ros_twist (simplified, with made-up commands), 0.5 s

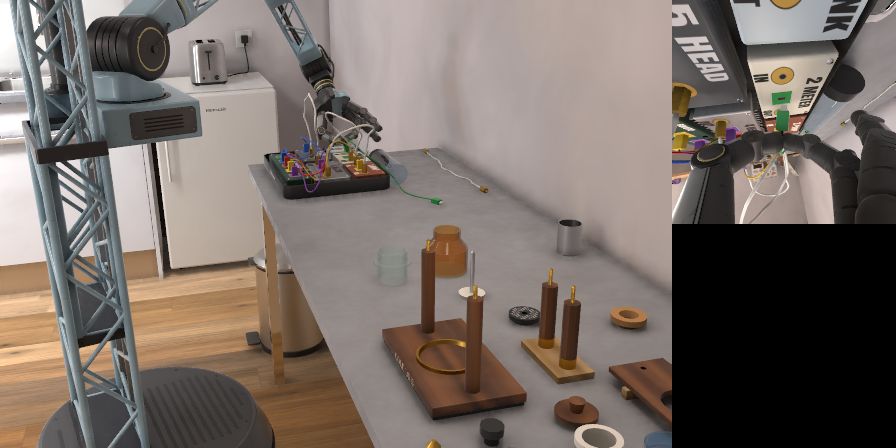R 705 255 100, 0 -71 -71, 96 -20 21, 0, tips 0 -12 159, 30 96 176, 0 6 162, -30 95 176. Base. Camera -250 -1659 599, 41 85 -33, 90 -44 -3

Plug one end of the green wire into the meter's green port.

twist: {linear: {x: 0.003, y: -0.006, z: -0.001}, angular: {x: 0.00, y: 0.00, z: 0.30}}
gripper: {position: 0.000}
thumb: {thumb_x: 0.000, thumb_y: -0.003, thumb_z: 0.002}
index: {index_x: 0.000, index_y: -0.002, index_z: 0.000}
middle: {middle_x: 0.000, middle_y: 0.006, middle_z: 0.005}
ring: {ring_x: 0.000, ring_y: -0.003, ring_z: 0.000}
cmd_vel: {linear: {x: 0.000, y: 0.000}, angular: {z: 0.000}}
